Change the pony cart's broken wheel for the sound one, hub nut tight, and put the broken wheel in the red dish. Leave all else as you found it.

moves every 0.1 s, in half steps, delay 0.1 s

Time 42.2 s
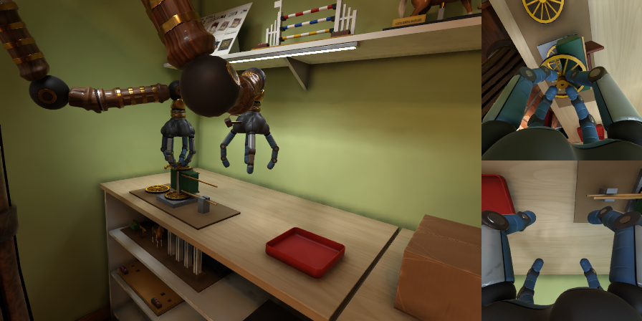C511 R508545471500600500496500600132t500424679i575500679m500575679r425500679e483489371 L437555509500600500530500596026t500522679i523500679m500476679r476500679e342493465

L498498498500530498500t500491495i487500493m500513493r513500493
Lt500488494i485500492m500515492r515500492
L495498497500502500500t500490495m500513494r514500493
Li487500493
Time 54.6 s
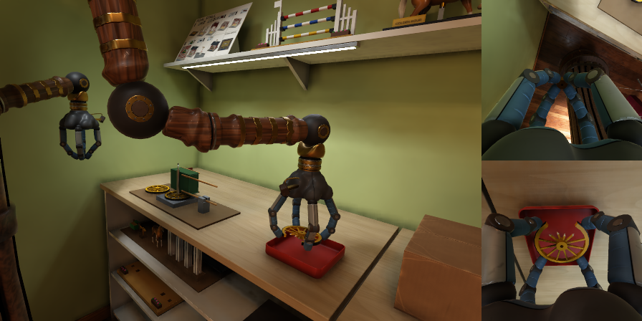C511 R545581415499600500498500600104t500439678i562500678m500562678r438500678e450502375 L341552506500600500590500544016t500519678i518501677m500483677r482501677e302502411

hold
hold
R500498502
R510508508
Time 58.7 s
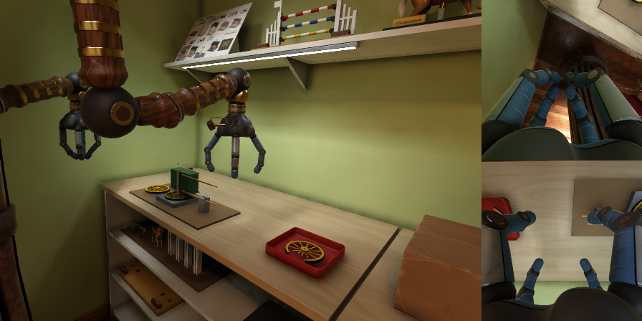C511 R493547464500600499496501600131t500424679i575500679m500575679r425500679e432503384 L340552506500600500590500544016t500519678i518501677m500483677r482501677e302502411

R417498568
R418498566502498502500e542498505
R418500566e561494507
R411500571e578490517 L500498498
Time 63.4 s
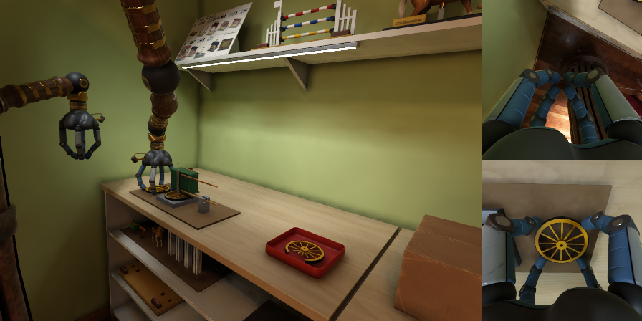C511 R407592537500600500494500600104t500439678i561500678m499562678r438499678e439477447 L340552506500600500590500544016t500519678i518501677m501483677r482501677e302502411

R502494498t500523494i468499490m501466490r534500490
R502476498t500520495i470499492m501469492r531500492
R502452498t500519496i472499493m501471493r529500493
R502430498t500518496i473499493m501472493r528501493
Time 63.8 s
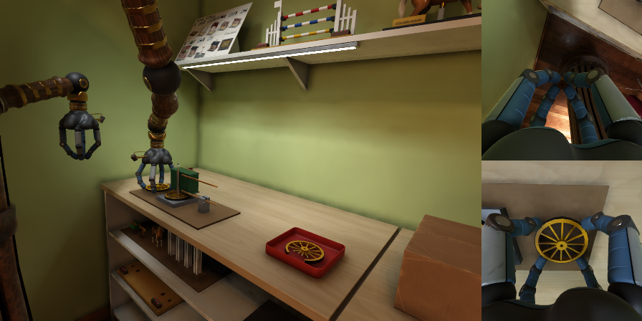C511 R407588537500600500494500600103t500439678i561500678m499562678r438500678e440478447 L340552506500600500590500544016t500519678i518501677m501483677r482501677e302502411

R501416496i474499493m501473493r527501493e533502491
R501402496500498500500t500518496i475499494e534500494
R503394497498496500500e530496497
R506392492498494500500e529494500
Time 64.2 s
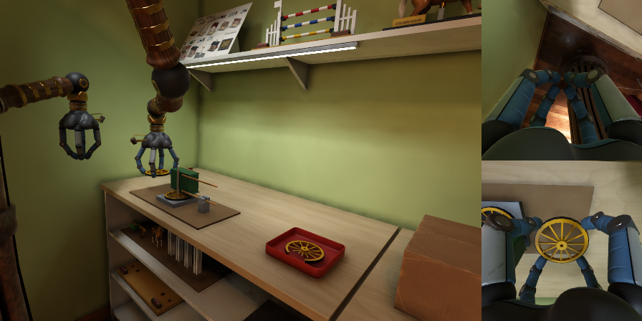C511 R407569537500600501493499600104t500439678i561500678m500562678r438500678e448480442 L340552506500600500590500544016t500519678i518501677m501483677r482501677e302502411

R515394486498492498500t500517496m501474494r526500494
R537414465498490498500
R560438446498490500500
R572468430498490500500
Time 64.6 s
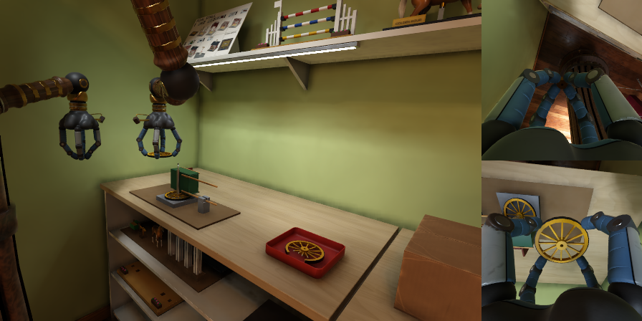C511 R412549532500600501486499599104t500439678i561500678m500562678r438500678e455481438 L340552506500600500590500544016t500519678i518501677m501483677r482501677e302502411

R579488425498490500500e534534423
R576500428498490500500e528530424
R569502435498490498500e517526431
R557508444498490498500e508520443
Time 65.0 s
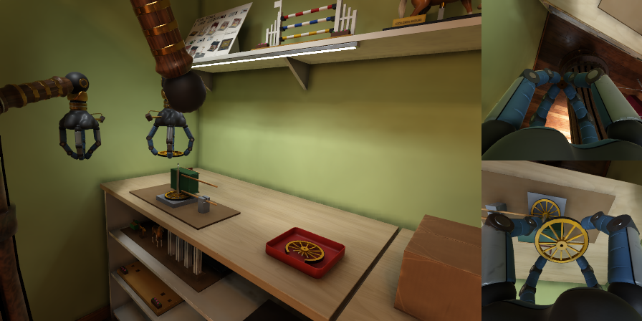C511 R429546517499600501479499598104t500439678i561500678m500562678r438500678e462489420 L340552506500600500590500544016t500519678i518501677m501483677r482501677e302502411

R544512457498490498500
R527516473498490498500
R513518485498490498500 Li486500492m499512493r512502493
R506510492
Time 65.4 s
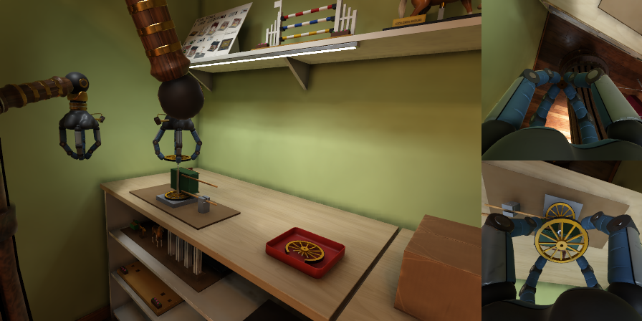C511 R437549509499600500471499596104t500439678i561500678m500562678r438500678e463493409 L340552506500600500590500544016t500519678i518501677m501483677r482501677e302502411

hold
hold
hold
R500500498
R498502498
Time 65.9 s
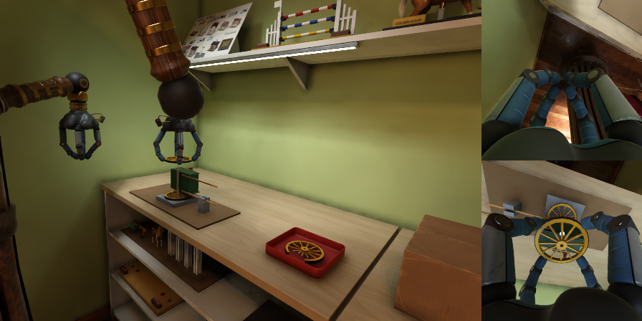C511 R437550509499600500470500595104t500439678i561500678m500562678r438500678e463493408 L340552506500600500590500544016t500519678i517501677m500483677r482501677e302502411

R498504498
R497508497
R499510496
R500510498i474500494m500474494r526499494
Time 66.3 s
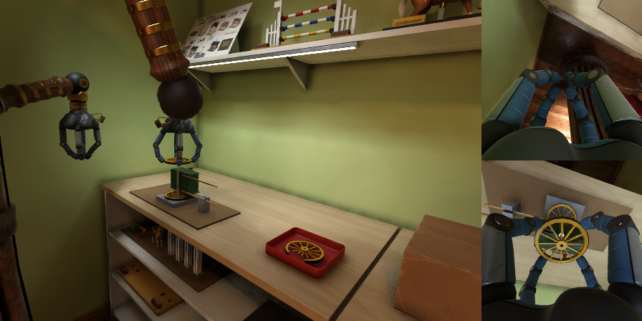C511 R437552509499600500470500595104t500439678i561500678m500562678r438500678e462493408 L340552506500600500590500544016t500519678i517501677m500483677r482501677e302502411

R500510498 Li487500493r513500494
R500510498
R500510498
R499508496
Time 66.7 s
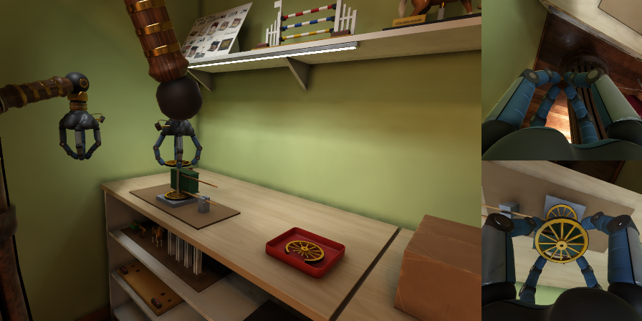C511 R437554509500600500470500595104t500439678i561500678m499562678r438499678e462494408 L340552506500600500590500544016t500519678i518501677m500483677r482501678e302502411

R499508496
R500510498
R500510498
R500510498
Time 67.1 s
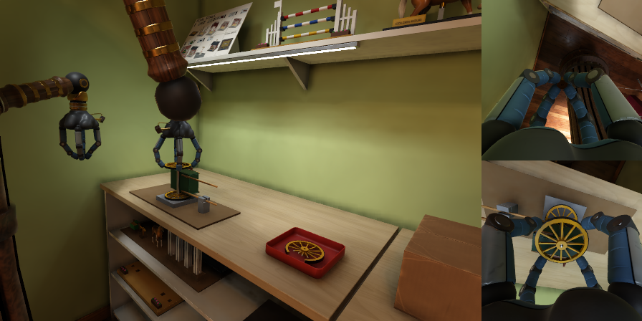C511 R437557509499600500470500595104t500439678i561500678m499562678r438499678e461494408 L340552506500600500590500544016t500519678i518501677m500483677r482501678e302502411

R501508496t500509499i487500498m500487498r514500498
R501504496t500501500i499500500m500499500r501500500 Li487501493m501511494r513500492
R500502498t500499500i501500500m500501500r499500500
Rt500498500i501500500m500501500r499500500
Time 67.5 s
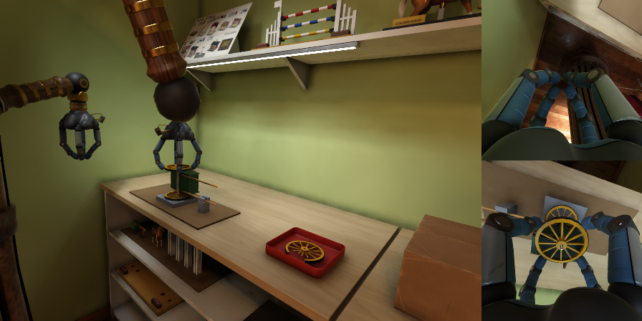C511 R437558509499600500470500595106t500437679i562501679m499563679r437499679e461494407 L340552506500600500590500544016t500519678i518501677m500483677r482501677e302502411

Rt500498500i502500500m500501500r499500500
Rt500498500i502500500m500502500r498500500
Rt500492500i510500500m500509500r491500500
Rt500489500i512500500m501512500r488500500
Rm501510500r491500500
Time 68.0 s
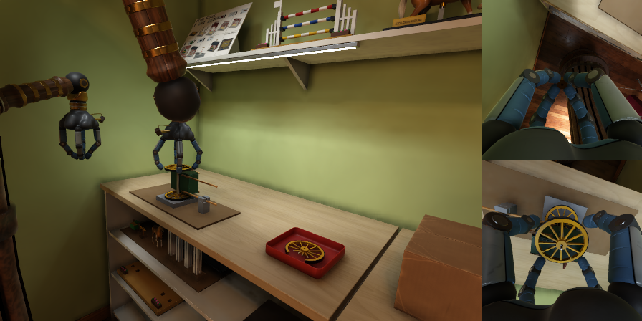C511 R437558509499600500470500595118t500431679i568501679m499569679r431499679e461494407 L340552506500600500590500544016t500519678i518501677m501483677r482501677e302502411

Rm501505500
hold
Rr500501500
hold
R500488498 L512498497
R500472498 L531496499
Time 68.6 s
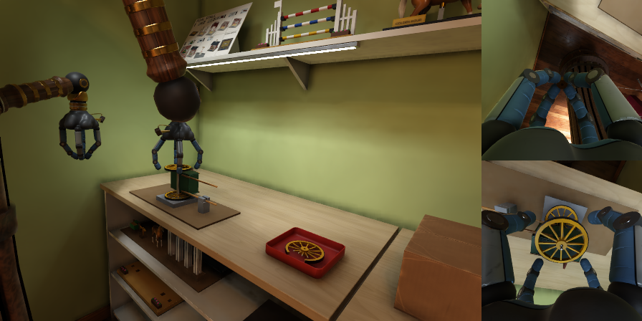C511 R437558509499600500470500595132t500425679i575501679m500576679r425500679e461494407 L340552506500600500590500544016t500519678i518501677m501483677r482501677e302502411

R509458494 L553494500
R522448487e518496496 L570494501
R543456474e518500482 L584494500
R571474459e510508461 L595494501
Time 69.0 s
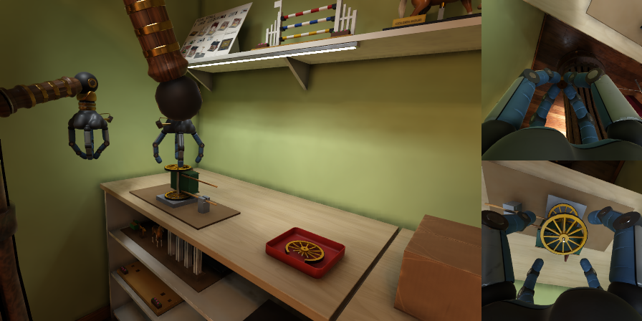C511 R439550508500600500470500595132t500425679i576501679m500576679r425500679e462494407 L351551506500600500590500544016t500519678i518501677m501483677r482501677e306503415

R587490452e503512448 L598492500i486500492m499511493r513501493
R593498448e501510449 L598492500
R591500447e502508452 L598492500
R591500449e503508458 L598492500
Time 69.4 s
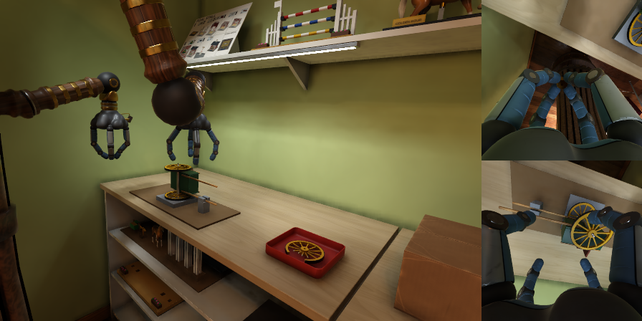C511 R457547498499600500470499595132t500425679i576501679m500576679r425500679e463497396 L373550507499600500590501544016t500519678i518501677m500483676r482501677e315504424

R591500449e504506462 L599494502
R591500449e509502465 L599494502
R591500449e511498469 L597492503
R591500449e516496472 L597492501
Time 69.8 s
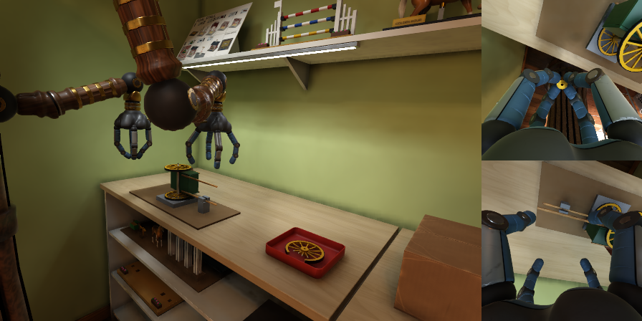C511 R477547487499600501470499595132t500425679i576501679m500576679r425500679e462498386 L395549508499600499590501544016t500519678i518501677m500483676r482501677e327503433

R589500449e521496473 L597492501
R586498452e523494476 L597494501
R576498456500500498500e526492480 L593494502
R562498464 L586496501
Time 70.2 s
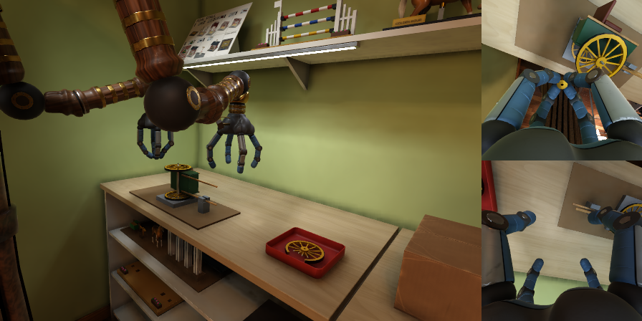C511 R497547477499600500470499595132t500425679i576501679m500576679r425500679e465498380 L417548508499600500590501544016t500519678i518501677m500483676r482501677e341500441

R545498471 L574502500
R532498480 L557506499
R518498488 L537510500
R505496495 L518514500
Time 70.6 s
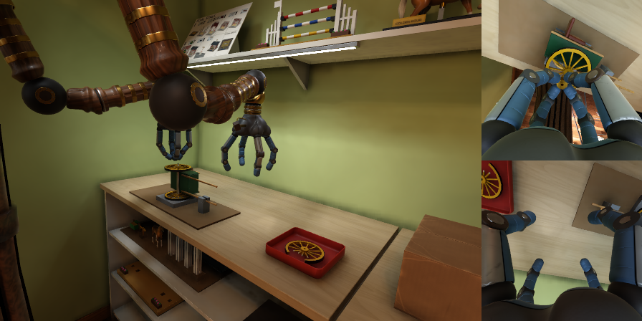C511 R509547470499600500469499595132t500425679i576501679m500576679r425500679e468497376 L435549509499600499590501544016t500519678i518501677m500483676r482501677e353496447

L504512499m500511495
L498504498
hold
hold
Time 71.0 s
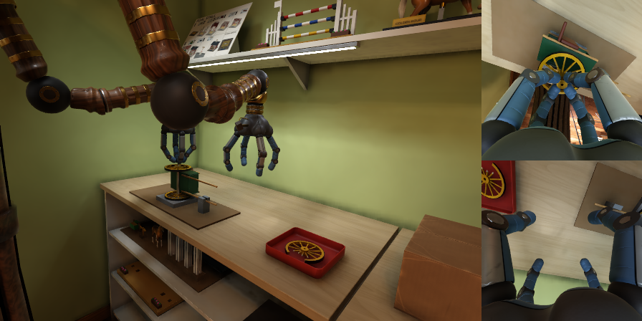C511 R510547470500600500470500595132t500425679i576501679m500576679r425500679e469497376 L437551509499600500590501544016t500519678i518501677m500483677r482501677e354495447

hold
hold
R496498499 L496498501
R494498499 L494498501
hold
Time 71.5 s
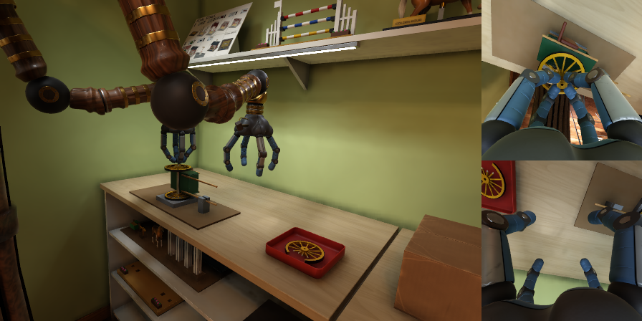C511 R510547470500600500470500595132t500425679i576501679m500576679r425500679e469497376 L437551509500600500590500544016t500519678i518501677m500483677r482501677e354495447

hold
hold
hold
L498502498
L498504498
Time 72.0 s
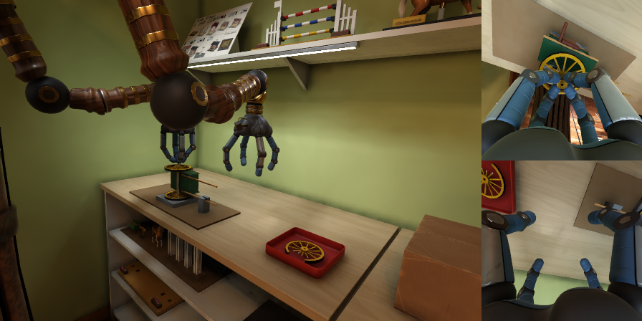C511 R510547470500600500470500595132t500425679i576501679m500576679r425500679e468497376 L437551509500600500590500544016t500519678i518501677m500483677r482501677e354495447

L498506498
L498506498
L496506499
L496506499
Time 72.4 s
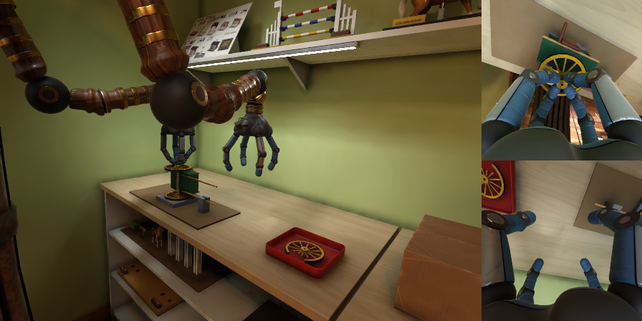C511 R510547470500600500470500595132t500425679i576501679m500576679r425500679e468497376 L437553509500600500590500544016t500519678i518501677m500483677r482501677e354495447

L498506498
L498506498
hold
L498502498
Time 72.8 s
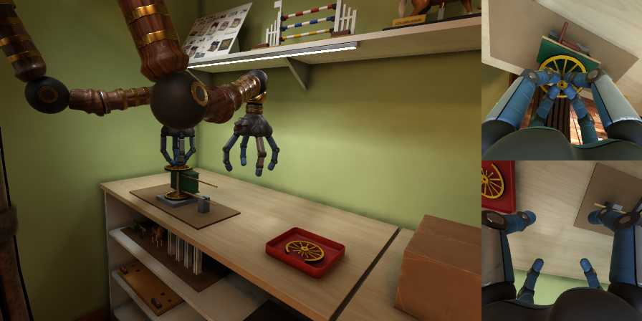C511 R510547470500600500470500595132t500425679i576501679m500576679r425500679e468497376 L437555509500600500590500544016t500519678i518501677m500483677r482501677e354496447

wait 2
L498502498500542500500
L498502498500584500500
L497502497500596500500
L497502497500598500500
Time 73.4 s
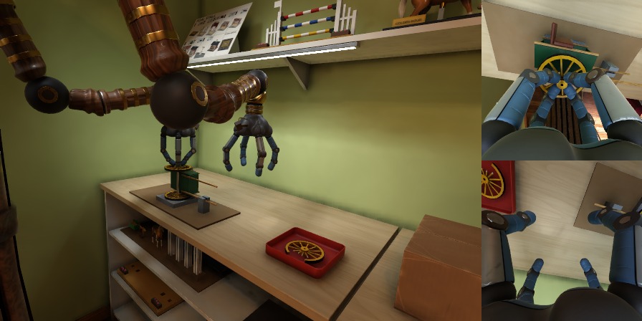C511 R510547470500600500470500595132t500425679i576501679m500576679r425500679e468497376 L437555509500600500599500514016t500519678i518501677m500483677r482501677e353496448

L496502499500598500500t500492496m500512493
L497502497498598498500
L497502497498598500500
L495502497500598500500
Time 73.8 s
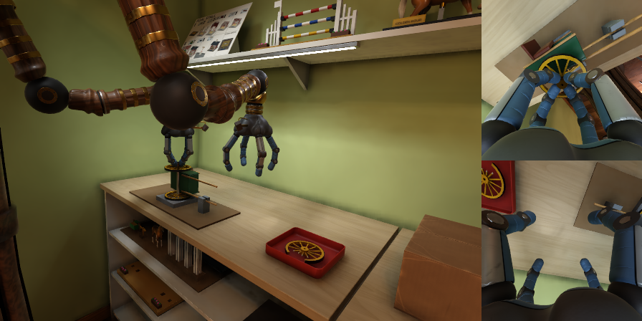C511 R510547470500600500470500595132t500425679i576501679m500576679r425500679e468497376 L437555509500600500583500444016t500519678i518501677m500483677r482501677e352496450

L495502497500598500500
L497502497498598500500
L497502497498598500500
L495502497500598500500
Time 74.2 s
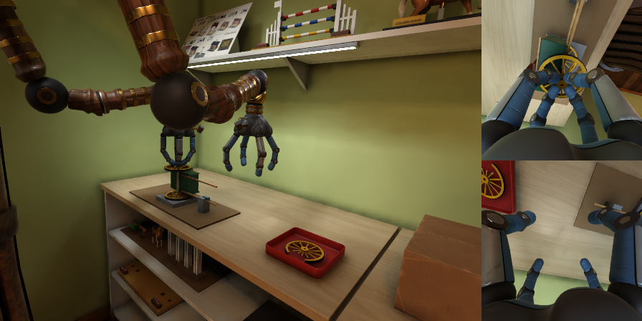C511 R510547470500600500470500595132t500425679i576501679m500576679r425500679e468497376 L437555509500600500522500403016t500519678i518501677m500483677r482501677e350495452

L495502497500598500500
L495502497498598500500
L495502497498598500500
L495502497500598500500
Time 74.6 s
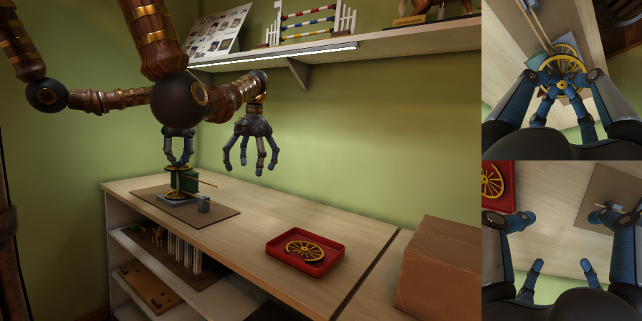C511 R510547470500600500470500595132t500425679i576501679m500576679r425500679e468497376 L437555509500600500450500413016t500519678i518501677m500483677r482501677e349495454

L495502497500598500500
L496502499500598500500
L496502499500598500500
L495502497498598500500
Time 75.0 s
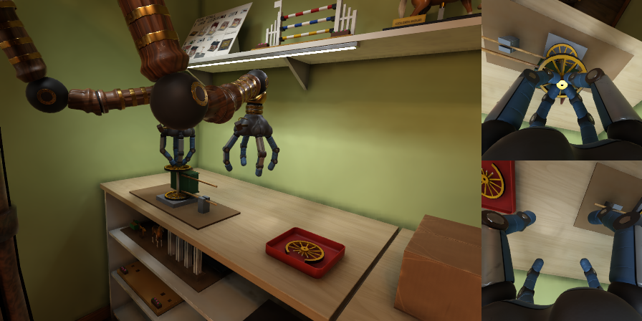C511 R510547470500600500470500595132t500425679i576501679m500576679r425500679e468497376 L437555509500600500405500470016t500519678i518501677m500483677r482501677e347495456

L495502497498598500500
L495502497500598500500
L495502497500598500500
L496502499500598500500
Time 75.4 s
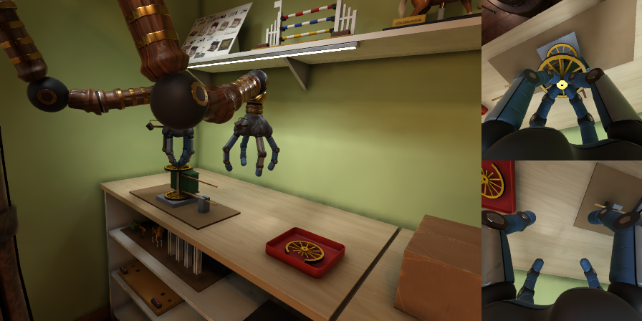C511 R510547470500600500470500595132t500425679i576501679m500576679r425500679e468497376 L437555509500600500410500543016t500519678i517501677m500483677r482501677e346495458

L496502499500596500500
L496502499500596500500
L496502499500598500500i487501493r513500493
L496502499500600500500
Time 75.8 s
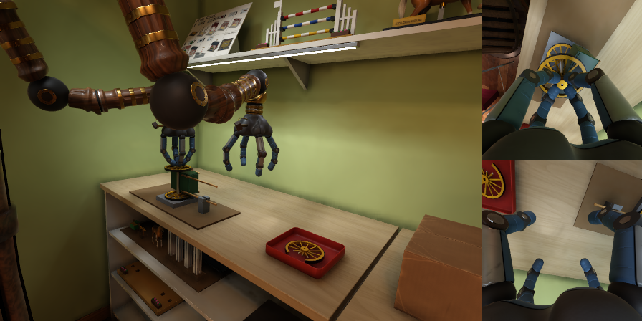C511 R510547470500600500470500595132t500425679i576501679m500576679r425500679e468497376 L437555509500600500462500593016t500519678i517501677m500483677r482501677e345494461

L496502499500600500500i488501494m501511494r512500493
L496502499500580500500t500496498i495500497m500505497r506500497
L496502499500550500500t500501500i500499500m499500500r500501500
L496502499498524500500i501500500m500499500r499500500
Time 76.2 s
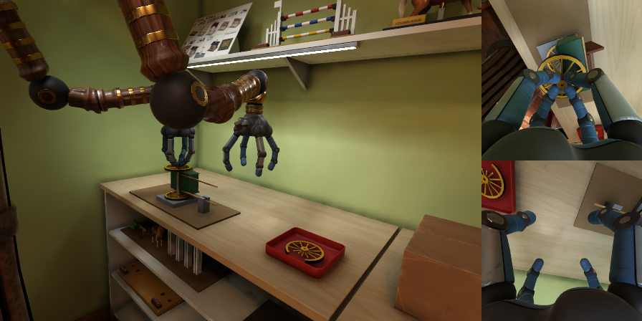C511 R510547470500600500470500595132t500425679i576501679m500576679r425500679e468497376 L437555509500600500531500595016t500519678i518501677m500483677r482501677e343493465

Lt500502500i502500500m500498500r498500500
Lt500502500i502500500m500498500r498500500
L498500498t500504500i504500500m500496500r496500500
Lt500505500i506500501m500494501r494499501
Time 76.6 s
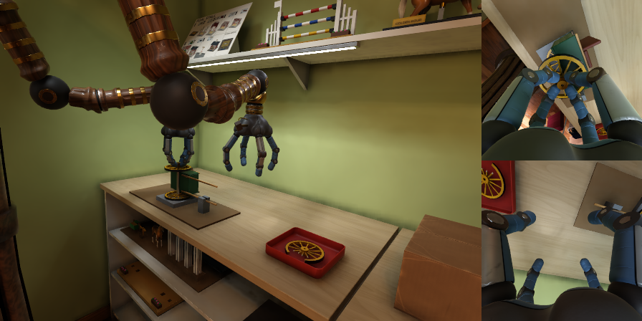C511 R510547470500600500470500595132t500425679i576501679m500576679r425500679e468497376 L437555509499600499541501591021t500521678i520500677m500481677r479501677e343493465

Lm500494501
Li504500501m500495501
L498498498502470500500t500501501m500497501
L498498498502428500500i502500501
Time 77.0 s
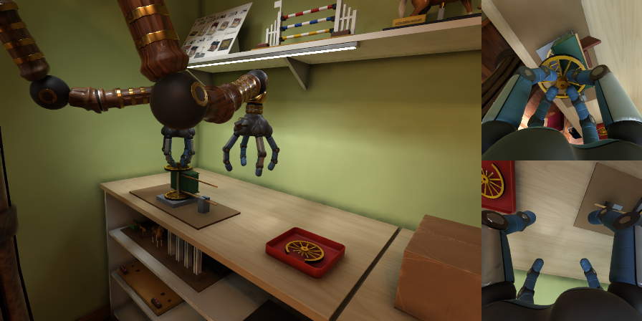C511 R510547470500600500470500595132t500425679i576501679m500576679r425500679e468497376 L437555509499600499541501591032t500526678i525500678m500475678r474500678e343493465

L498498498500406500500
L498498498500400500500
L496500499500398500500r499500500
L496500499500400500500
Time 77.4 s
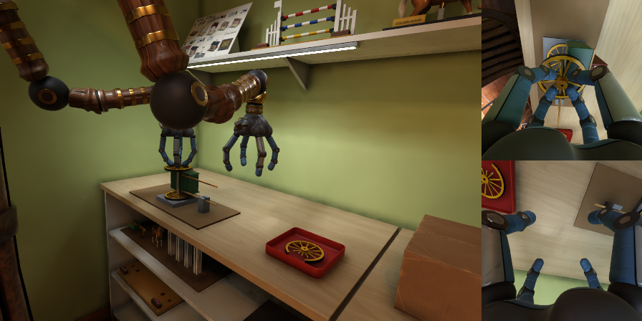C511 R510547470500600500470500595132t500425679i576501679m500576679r425500679e468497376 L437555509500600500477500597034t500527679i527500679m500473679r474500678e344494462

L498498500502402500500
L498496498502402500500
L498498498500404500500
L498500498500404500500
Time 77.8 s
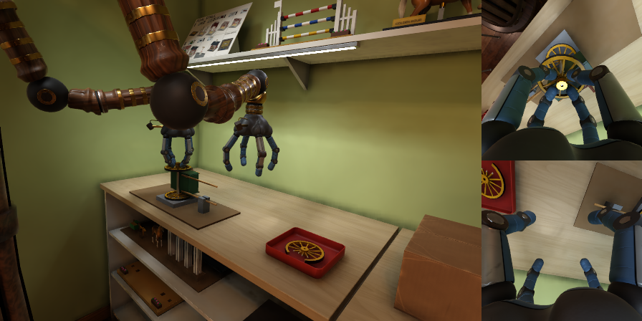C511 R510547470500600500470500595132t500425679i576501679m500576679r425500679e468497376 L437555509500600500416500554034t500527679i527500679m500473679r473500678e346495458

L498500498500404500500
L498498498500406500500
L498498498500406500500
L496498499500404500500
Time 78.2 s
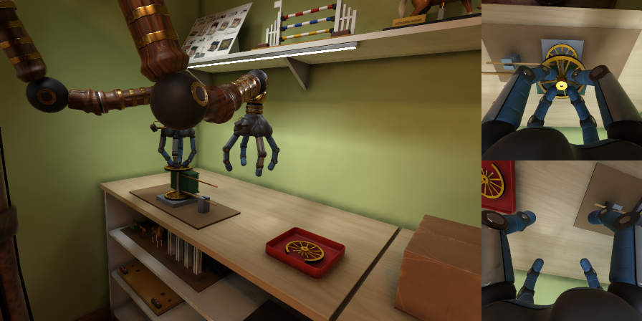C511 R510547470500600500470500595132t500425679i576501679m500576679r425500679e468497376 L437555509500600500401500483034t500527679i527500679m500473679r473500678e347495456

L496498499500404500500
L498498498500404500500
L498498498500404500500
L498498498500406500500
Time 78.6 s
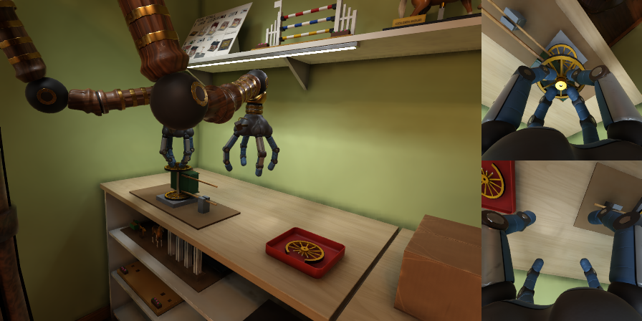C511 R510547470500600500470500595132t500425679i576501679m500576679r425500679e468497376 L437555509500600500439500421034t500527679i527500679m500473679r473500678e349495453

L498498500502406500500
L498498500502404500500
L498498498500404500500
L498498498500404500500
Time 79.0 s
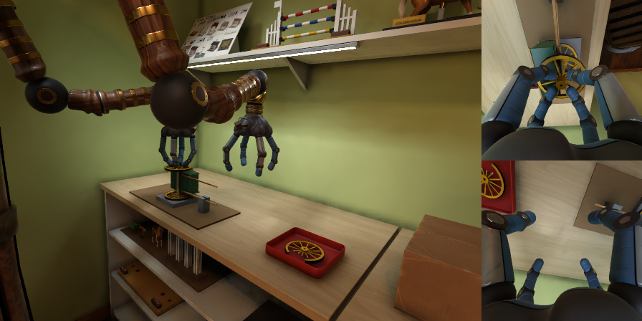C511 R510547470500600500470500595132t500425679i576501679m500576679r425500679e468497376 L437555509500600500508500400034t500527679i527500679m500473679r473500678e350496451

L498498498500404500500
L498498498500404500500
L498498498500406500500
L496498499502406500500
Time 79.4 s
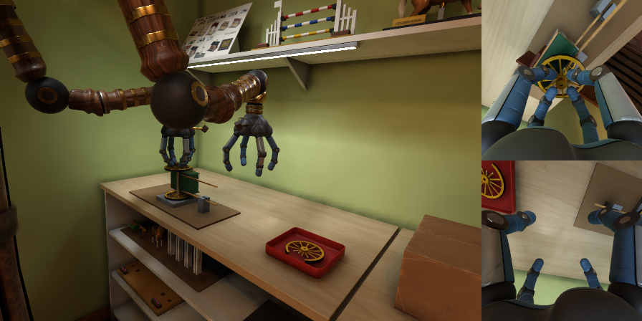C511 R510547470500600500470500595132t500425679i576501679m500576679r425500679e468497376 L437555509500600499573500432034t500527679i527500679m500473679r473500678e352496450

L496498499502404500500
L498498498500404500500
L498498498500416500500t500494500i495500500m500504501r504500501
L498498498500438500500t500489500i489500500m500510501r510500501
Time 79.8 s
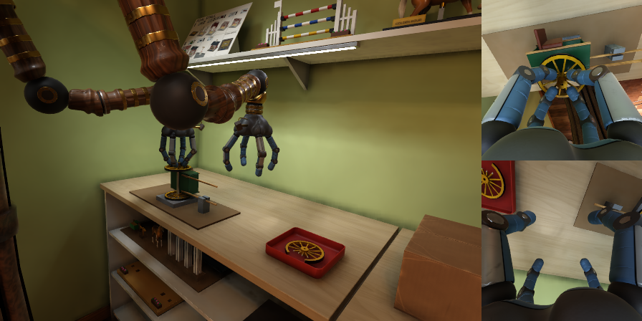C511 R510547470500600500470500595132t500425679i576501679m500576679r425500679e468497376 L437555509500600500600500499034t500527679i527500679m500473679r473500678e353496447

L498498498500456500500t500494500m500511500r511500500
L498498498500462500500t500494499i494500499m500507499r507500499
L496498499500470500500t500496498i496500498m500504498r503500498
L498498498502486500500t500492496i491499494m500508495r507500495
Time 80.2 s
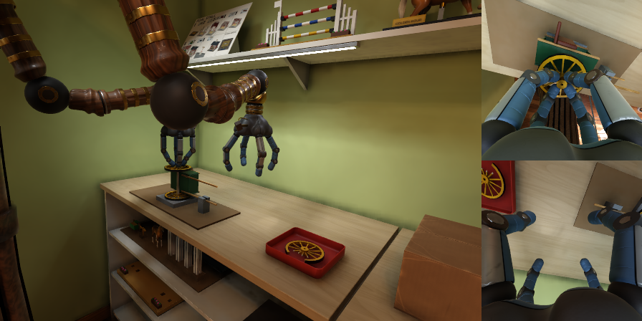C511 R510547470500600500470500595132t500425679i576501679m500576679r425500679e468497376 L437555509500600499593500538019t500520680i520501680m500481680r481500680e354496446

Lt500489493i485500491m500514491r513500492
Lt500491495i488500493m501511493r510500494
L496498499i489501494m501511494r509500495
hold
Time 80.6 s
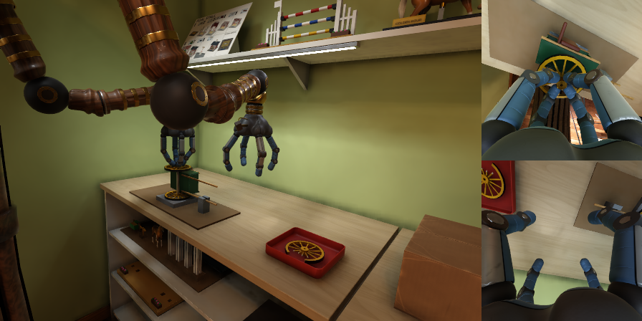C511 R510547470500600500470500595132t500425679i576501679m500576679r425500679e468497376 L437555509500600500590500544016t500518679i518500678m499482678r482500678e354496446

hold
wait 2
L496496499500540500500
L496496499500582500500
L498498498500596500500t500491496i488502494r510500495
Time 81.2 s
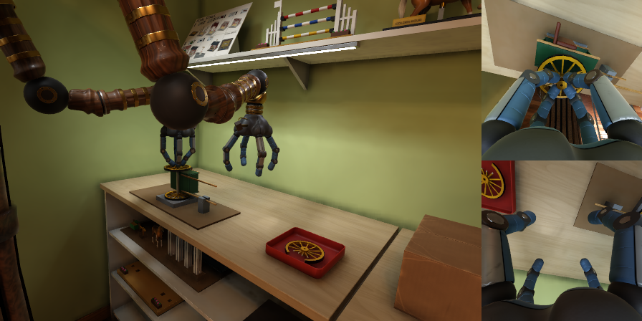C511 R510547470500600500470500595132t500425679i576501679m500576679r425500679e468497376 L437555509500600500597500523016t500518679i518500678m499482679r482501678e353496446

L498498498500598500500t500489495i486502493m502514493r512499494
L498496498500598500500t500488494i484502492m502515492r514499493
L498496498498596500500i484502491m502516491
L496498499498596500500r513500493
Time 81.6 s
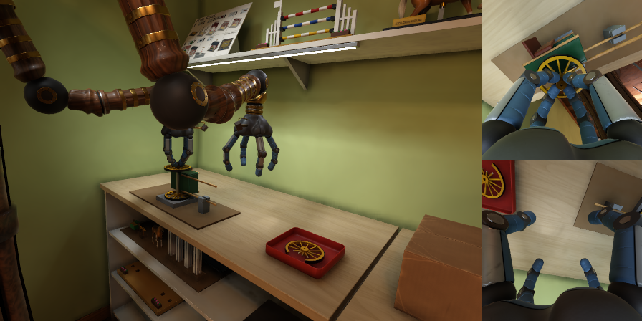C511 R510547470500600500470500595132t500425679i576501679m500576679r425500679e468497376 L437555509500600500587500451016t500517679i518500679m500482679r483500678e352496448

L498498498500596500500m501516491
L498498498500596500500
L496498499500596500500
L496496499500596498500
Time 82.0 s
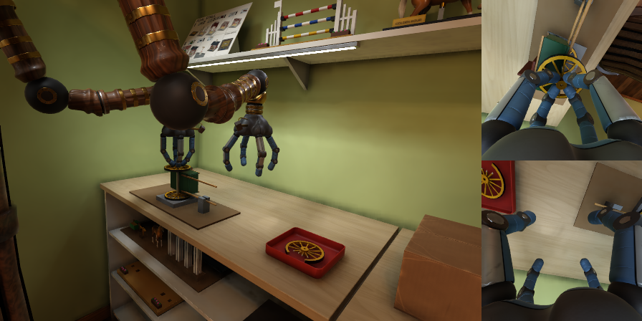C511 R510547470500600500470500595132t500425679i576501679m500576679r425500679e468497376 L437555509499600500531500405016t500517679i518500679m500482679r482500678e351496450

L498498498498596498500e494496520
L498498498500598500500
L498498500500598500500
L498498498500596500500
